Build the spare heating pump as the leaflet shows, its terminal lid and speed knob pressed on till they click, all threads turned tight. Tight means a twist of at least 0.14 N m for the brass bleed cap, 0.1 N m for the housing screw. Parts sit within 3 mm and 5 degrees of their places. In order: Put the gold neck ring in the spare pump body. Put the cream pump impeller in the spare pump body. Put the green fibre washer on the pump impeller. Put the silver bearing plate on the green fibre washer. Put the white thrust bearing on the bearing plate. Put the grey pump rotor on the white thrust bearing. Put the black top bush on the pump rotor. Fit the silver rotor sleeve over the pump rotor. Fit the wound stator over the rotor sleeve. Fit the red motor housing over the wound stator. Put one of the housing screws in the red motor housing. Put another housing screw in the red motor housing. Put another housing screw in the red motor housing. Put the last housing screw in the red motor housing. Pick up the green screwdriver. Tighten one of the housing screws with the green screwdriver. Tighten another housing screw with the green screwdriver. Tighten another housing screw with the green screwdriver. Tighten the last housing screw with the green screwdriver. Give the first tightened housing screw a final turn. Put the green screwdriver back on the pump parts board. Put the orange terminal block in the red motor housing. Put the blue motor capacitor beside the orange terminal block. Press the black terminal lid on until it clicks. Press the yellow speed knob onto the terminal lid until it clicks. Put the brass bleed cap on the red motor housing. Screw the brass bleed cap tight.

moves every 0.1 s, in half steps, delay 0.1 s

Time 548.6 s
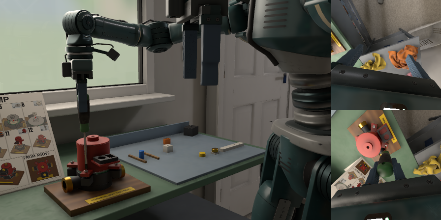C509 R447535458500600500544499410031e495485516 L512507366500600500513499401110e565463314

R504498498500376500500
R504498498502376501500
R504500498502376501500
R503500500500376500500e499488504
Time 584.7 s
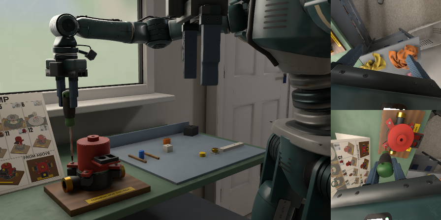C509 R433535475501600500593499463031e495482518 L512507366501600500513499401110e565463314

R506500499500378500500
R504498501500378500500
R506500502500376500500
R505500503502376501500
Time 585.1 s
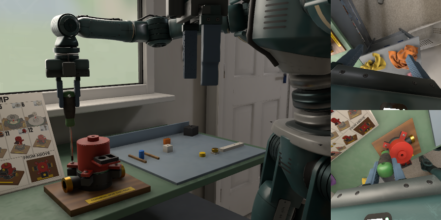C509 R434535475501600500587500549031e495481519 L512507366501600500513499401110e565463314

R503502502502376501500e500490507
R503506502500376500500
R502510504500394500500
R500510500500476500500
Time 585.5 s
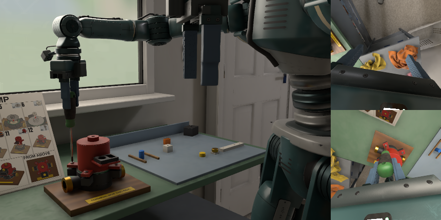C509 R435536476500600500517500599031e495480521 L512507366501600500513499401110e565463314

R498504499500566500500
R497504498500614500500
R495504497500624500500e499502492
R495504497500624500500
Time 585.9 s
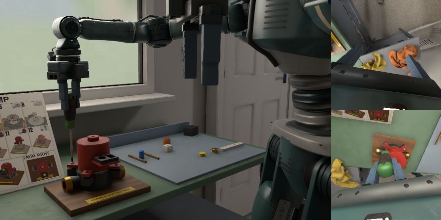C509 R435537475500600500558500581031e495481520 L512507366500600500513499401110e565463314

R496504499500624500500
R496504499500624500500
R494504501500616500500e499502494
R497504500500574500500
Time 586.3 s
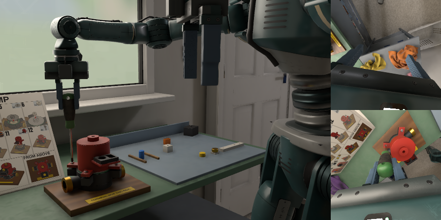C509 R434537475500600500600500506031e495482519 L512507366500600500513499401110e565463314

hold
hold
R500504500500500500500
hold
R499504502500508500500
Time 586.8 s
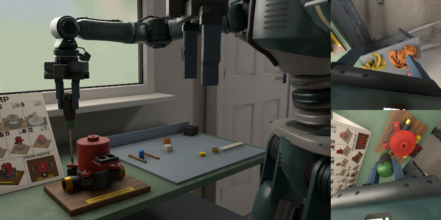C509 R434537475500600500599500483031e495482519 L512507366500600500513499401110e565463314

R499504502500550500500
R498504503500596500500
R497504505500618500500
R497504505498622499500e500506497
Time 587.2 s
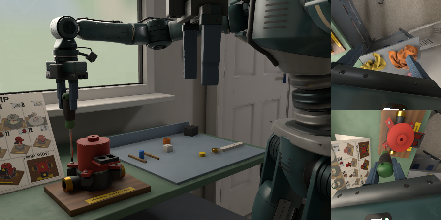C509 R433537475500600500581500441031e495483518 L512507366500600500513499401110e565463314

R497504505498622499500
R499504504500624500500
R502504504500624500500e500506503
R502504504500624500500
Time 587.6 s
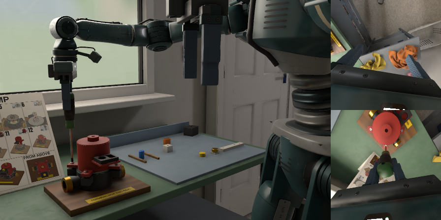C509 R433537476500600500504500400031e495484518 L512507366500600500513499401110e565463314

R502504504498622499500
R503504502498622499500
R505504503500624500500e503508507
R506504502500624500500
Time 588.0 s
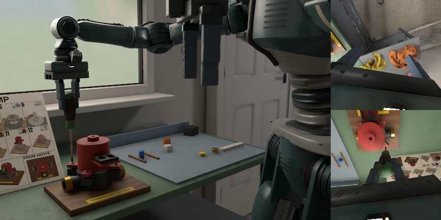C509 R433537477500600500425500434031e496486519 L512507366500600500513499401110e565463314

R504502501498624499500
R506502499498624499500
R504496498500624500500e503508500
R504490498500608500500
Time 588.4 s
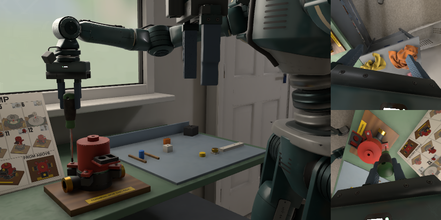C509 R434537477500600500402500518031e496488519 L512507366501600499513499401110e565463314

R500490500500524500500
R499496502500432500500
R496498502500386500500
R494498501500378500500e498482503
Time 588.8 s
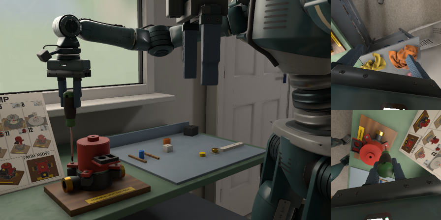C509 R434536477501600500401501515031e496488519 L512507366500600500513499401110e565463314

R496498499500378500500
R496500499500378500500
R494500498500378500500
R495500497500376500500
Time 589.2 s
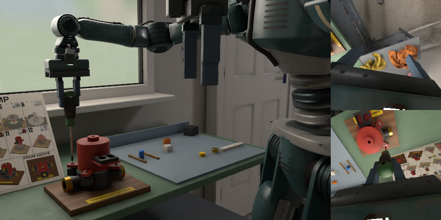C509 R433535477501600500426500433031e496485519 L512507366500600500513499401110e565463314

R498500496500376500500e497488498
R499500494500378500500
R500498497500378500500
R501500496500376500500
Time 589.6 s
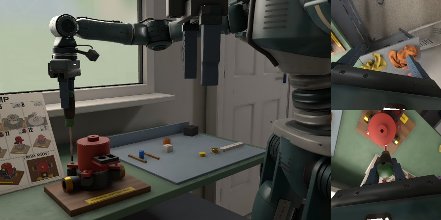C509 R433535476501600500506500400031e495483518 L512507366501600500513499401110e565463314

R502500494500376500500
R502500494500376500500e498490499
R503498495500376500500
R504498498502378501500
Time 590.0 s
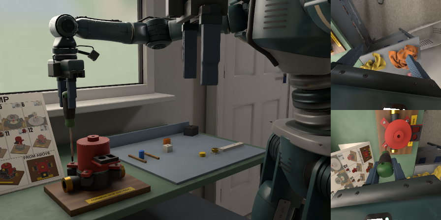C509 R433536475501600500582499443031e495482518 L512507366500600500513499401110e565463314

R506500499500376500500
R504500501500376500500e500492507
R504500501500376500500
R504498501500378500500
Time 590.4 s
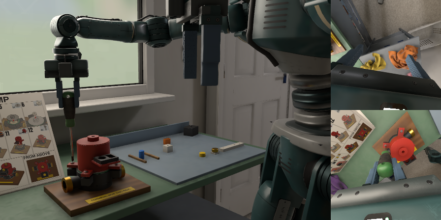C509 R434536475501600500596499529031e495481519 L512507366501600500513499401110e565463314

R504498501500378500500
R505500503500376500500
R502506504500376500500e503492510
R502512504500394500500
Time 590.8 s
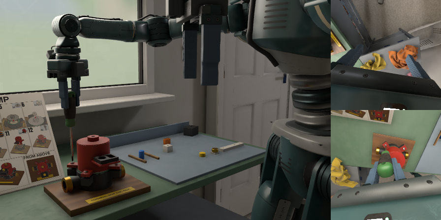C509 R435536475501600500537499593031e495481520 L512507366501600500513499401110e565463314

R500508500500478500500
R498506499500568500500
R498504496500614500500
R497504498500622500500
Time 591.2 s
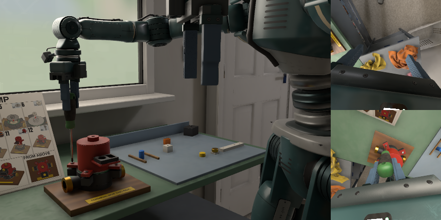C509 R435537475501600500539500592031e495481521 L512507366500600500513499401110e565463314

R497504498500624500500e499502494
R496504499500624500500
R496504499500626500500
R494504501500624500500
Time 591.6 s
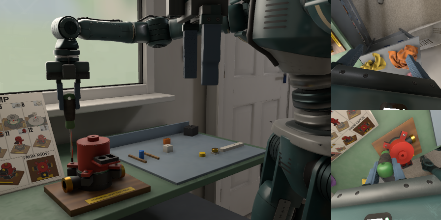C509 R434537475500600500596500527031e495481519 L512507366500600500513499401110e564463314

R496504502500622500500
R495504504498622499500e500502497
R497504505498624499500
R497504505500624500500
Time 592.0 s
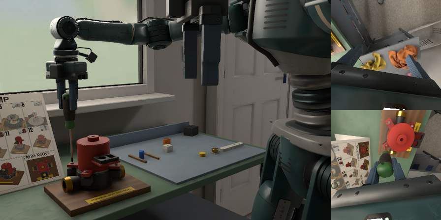C509 R433537475500600500581500441031e495483518 L512507366500600500513499401110e565463314

R499504504500622500500
R499504504500624500500
R501504506498624499500e500504503
R501504506498622499500
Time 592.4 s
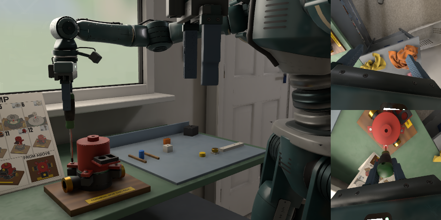C509 R433537476500600500504500400031e495484518 L512507366500600500513499401110e565463314

R502504504498622499500
R503504502500624500500
R504502501500624500500e502508504
R504502501500622500500
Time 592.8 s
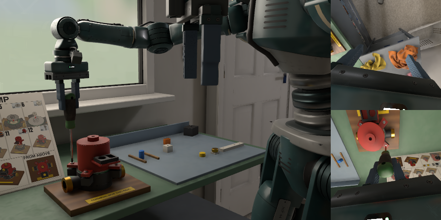C509 R433537477500600500425500434031e496486519 L512507366500600500513499401110e565463314

R504502501498624499500
R504502501497624500500
R506496499499624502500e502508504
R504490498500606500500
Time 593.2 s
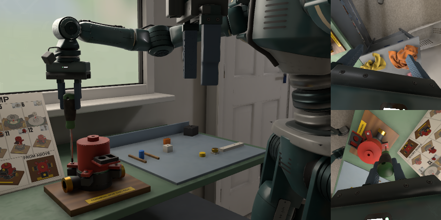C509 R434537477500600500402500518031e496488519 L512507366500600500513499401110e565463314

R500490500500524500500
R497496500500432500500
R495498504500386500500
R494498501500378500500
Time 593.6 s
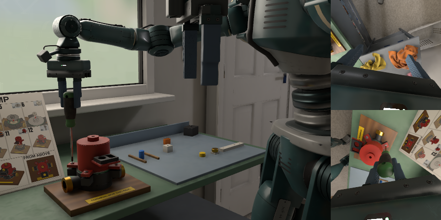C509 R434536477500600500401500516031e496488519 L512507366500600500513499401110e565463314

R496500499500378500500e496482502
R496500499500378500500
R496498499500378500500
R497500498500376500500
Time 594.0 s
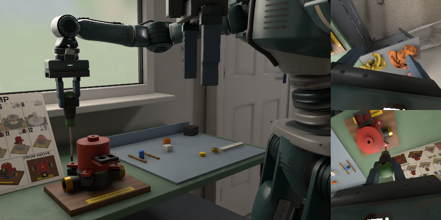C509 R433536477500600500426500433031e495485519 L512507366501600500513499401110e565463314

R498500496500376500500
R498498496500376500500
R499498494500378500500e496490495
R499500494500376500500
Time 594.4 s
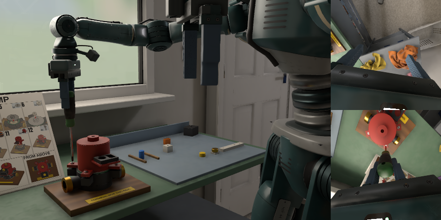C509 R433536476501600500506500400031e495484518 L512507366501600500513499401110e565463314

R502500494502376501500
R503500495502378501500e497492500
R503498495500376500500
R504498498500386500500
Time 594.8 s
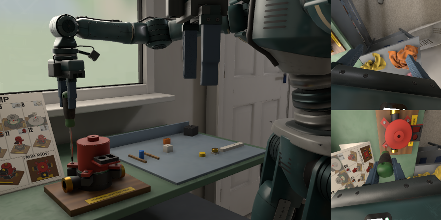C509 R433536475500600500582500443031e495482518 L512507366501600500513499401110e565463314

R503500500500428500500
R500500500500472500500
hold
hold
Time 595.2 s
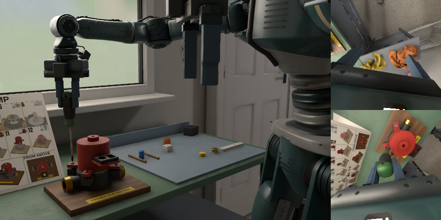C509 R433536475501600500599499483031e495482519 L512507366501600500513499401110e565463314

R503500500500450500500
R504500501500400500500e500490507
R506500502500380500500
R504498501500378500500
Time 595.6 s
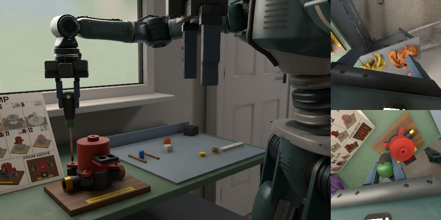C509 R434536475501600500596500529031e495481519 L512507366501600500513499401110e565463314

R504500501500376500500
R503500502502376501500
R504506505500378500500e501496508
R502512504500386500500
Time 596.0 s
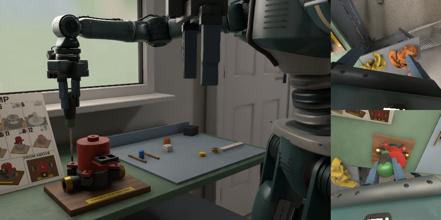C509 R435536475500600500537500593031e495481520 L512507366501600500513499401110e565463314

R500508503500428500500
R500506503500474500500
R499506502500496500500
hold
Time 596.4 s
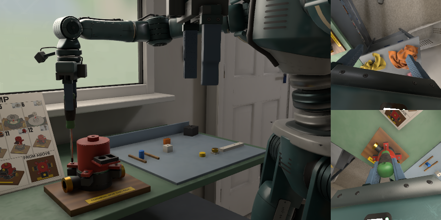C509 R435537476500600500494500600031e495480521 L512507366500600500513499401110e565463314

R500506500500506500500
R500506500500534500500
R498506499500564500500
R500504497500580500500
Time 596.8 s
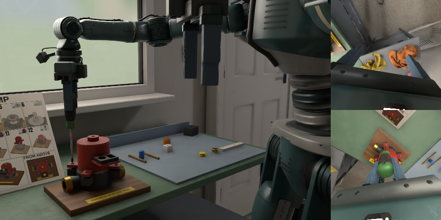C509 R435537476500600500510500600031e495481521 L512507366500600500513499401110e565463314

R498504496500584500500e497500493
R497504498500584500500
R497504498500584500500
R498504499500582500500
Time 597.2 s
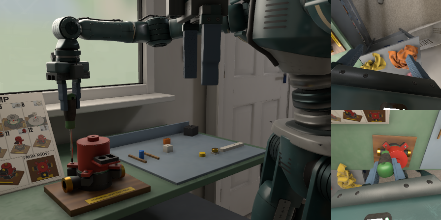C509 R435537475500600500564500577031e495481520 L512507366500600500513499401110e564463314

R496504499500582500500
R496504499500584500500
R497504500500584500500e496498495
R497504500500584500500
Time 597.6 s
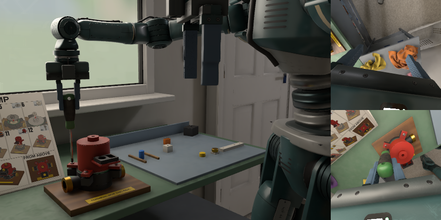C509 R434537475500600500596500528031e495482519 L512507366500600500513499401110e565463314

R496504502500584500500
R497504500500584500500
R496504502500584500500
R498504503500582500500
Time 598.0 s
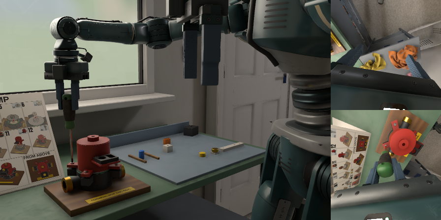C509 R433537475500600500595500468031e495482518 L512507366500600500513499401110e565463314

R498504503500582500500
R498504503500582500500e500500500
R498504503498584499500
R499504504498584499500
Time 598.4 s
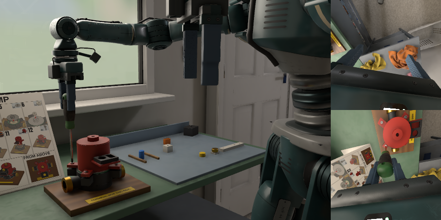C509 R433537475500600500561500421031e495483518 L512507366500600500513499401110e565463314

R500504503500580500500
R500504503500562500500
R499504502500542500500
R499504502498532499500
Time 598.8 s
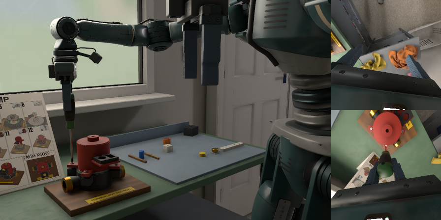C509 R433537476500600500517500401031e495484518 L512507366500600500513499401110e565463314

R500504500500530500500
R502504501500530500500
R502504501500530500500
R499504502498530499500
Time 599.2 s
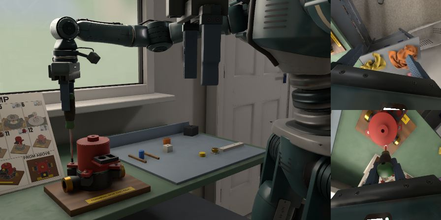C509 R433537476500600500497500400031e495485518 L512507366500600500513499401110e565463314

R500500500500500500500
hold
hold
hold
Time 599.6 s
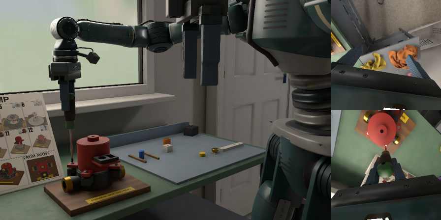C509 R433537476500600500494500400031e495485518 L512507366501600500513499401110e565463314

hold
R500490500
R500478503500492500500
R502464511500460500500
R506456519500422500500
R511448525500398500500
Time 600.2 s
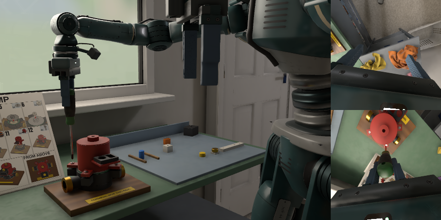C509 R433533477500600500506500400031e495483520 L512507366501600500513499401110e565463314

R516446526500388500500e503468534
R524446525503386500500
R533450523503384500500
R541456519500384500500
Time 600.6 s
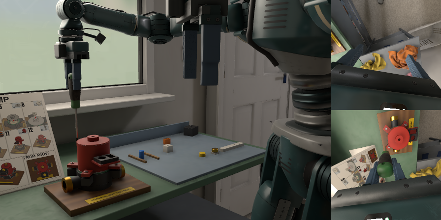C509 R436522483500600500575500434031e496477527 L512507366501600500513499401110e565463314

R547462516500384500500
R555472509500384500500e519486546
R562482502501382498500
R562496495503384500500
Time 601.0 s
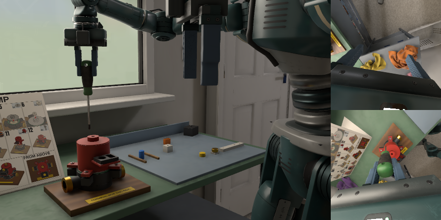C509 R446514486499600500599501513031e500475537 L512507366501600500513499401110e565463314

R560508488502384501500
R554522482500384500500
R548534478501384498500
R540542475501384498500e503514502
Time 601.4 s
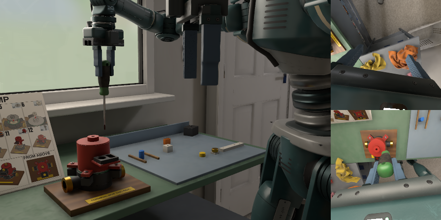C509 R459515484499600500555501583031e504476543 L512507366501600500513499401110e565463314

R531548473501384498500e501512498
R521552471500384500500e499516494
R515554469500386500500e495518487
R508550471500394500500
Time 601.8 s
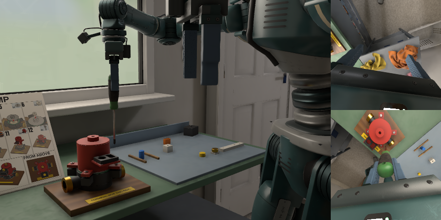C509 R466525478500600500474500597031e504479543 L512507366500600500513499401110e564463314

R502540477500410500500
R502526487500446500500
R501508496500480500500
hold
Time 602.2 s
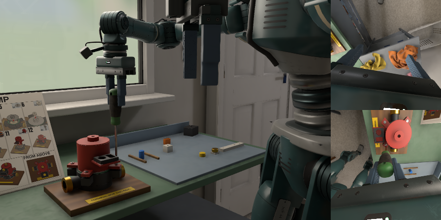C509 R467534473501600500422500563031e503483540 L512507366501600500513499401110e565463314

hold
hold
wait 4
R498502499
R498506499
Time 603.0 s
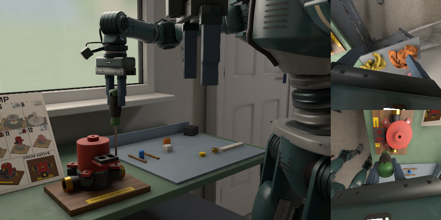C509 R467534473500600500421500562031e503482540 L512507366501600500513499401110e565463314

R500512500
R502514501500508500500
R501508498500550500500
R502504497500594500500
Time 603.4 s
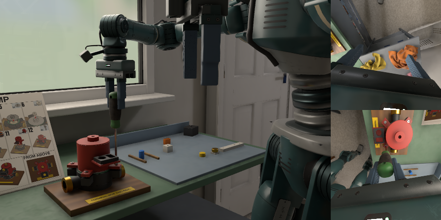C509 R467536473501600500425500567031e503483539 L512507366500600500513499401110e565463314

R501504496500618500500
R499504494499624502500e499508494
R499506494502622501500
R497504493502622501500
